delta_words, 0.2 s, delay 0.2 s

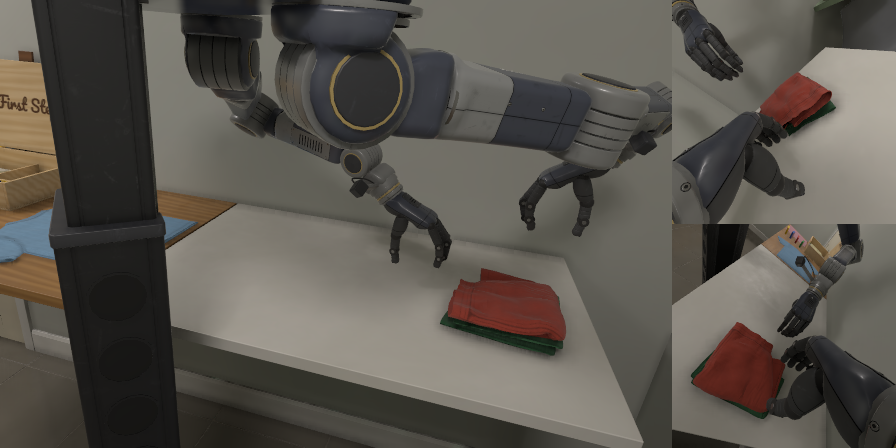R 410 277 751, 5 100 -3, -92 6 39, 60, tips 15 10 124, 21 84 125, 4 84 126, -13 85 122, -28 87 109. L 195 397 830, 15 99 -6, -91 17 38, 71, tips 15 1 125, 21 -85 126, 4 -85 125, -12 -86 121, -27 -85 109. Base. Camera 462, 3 37 93, 100 -7 0

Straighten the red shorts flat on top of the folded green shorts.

R right 0 close 1t500500499i500500500l500500500 L right 43 up 19 away 12 tipnear 2 tipright 6 close 21t500486500i500506499m500503499r500502500l500499500 B500500500
